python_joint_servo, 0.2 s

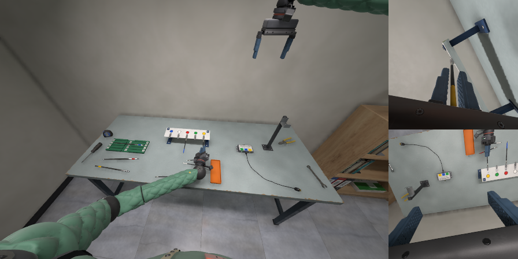R joints 124 47 -107 92 -67 97 -136, 800 -298 742, 0 0 -100, 0 100 0, 110. L joints 27 22 -67 93 -56 -54 142, 784 -36 118, 99 -12 -7, 3 67 -74, 16. Torso joints 914. Camera 149 0 880, 74 3 -67, 4 -100 0
right.servo_j([2.166, 0.813, -1.869, 1.611, -1.171, 1.698, -2.377])
right.gripper.move(0.110)
left.servo_j([0.471, 0.390, -1.178, 1.630, -0.982, -0.948, 2.476])
left.gripper.move(0.016)
torso.move(0.914)

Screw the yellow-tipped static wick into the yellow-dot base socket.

left.servo_j([0.420, 0.374, -1.112, 1.623, -1.056, -0.885, 2.801])
left.gripper.move(0.000)
